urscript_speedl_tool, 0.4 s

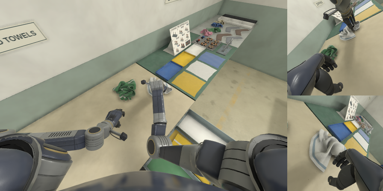R 112 617 460, -1 100 -1, 44 1 90, 37, tips 15 21 124, 21 73 125, 4 73 125, -12 73 122, -28 75 109. L -142 583 224, 4 98 18, -22 18 -96, 47, tips 15 -16 124, 21 -78 126, 4 -78 125, -12 -78 121, -28 -80 109. Base. Head 0 54. Camera 1513, 0 81 58, 100 0 0

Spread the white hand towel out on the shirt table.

speedl(in_tool([0.057, 0.097, 0.138, 0.00, 0.00, 0.24]), a=5) # right
rq_move(157) # right
set_thumb([0.000, 0.000, 0.000]) # right
set_index([0.000, 0.000, 0.000]) # right
set_middle([0.000, 0.000, 0.000]) # right
set_ring([0.000, 0.000, 0.000]) # right
set_little([0.000, 0.000, 0.000]) # right
speedl(in_tool([0.000, 0.000, 0.000, 0.00, 0.00, 0.00]), a=5) # left
rq_move(128) # left
set_thumb([0.000, 0.000, 0.000]) # left
set_index([0.000, 0.000, 0.000]) # left
set_middle([0.000, 0.000, 0.000]) # left
set_ring([0.000, 0.000, 0.000]) # left
set_little([0.000, 0.000, 0.000]) # left
set_base([0.000, 0.000, 0.000])
set_head([0.00, 0.00])
